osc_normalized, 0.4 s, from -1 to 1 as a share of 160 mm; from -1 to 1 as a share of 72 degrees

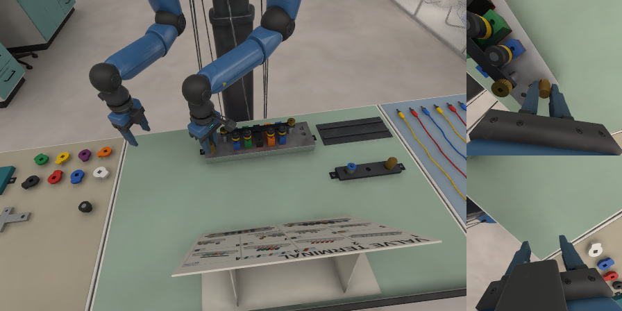R 337 -329 87, 0 0 -100, 92 -40 0, 60. L 383 -90 65, 0 -1 -100, 78 -62 0, 24. Base. Camera 870 23 659, -60 -5 -80, 1 100 -7

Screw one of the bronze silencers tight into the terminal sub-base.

[0.000, 0.000, 0.000, 0.000, 0.000, 0.000, -0.28, 0.001, -0.002, -0.001, 0.000, -0.002, -0.713, 0.73, 0.000, 0.000, 0.000]
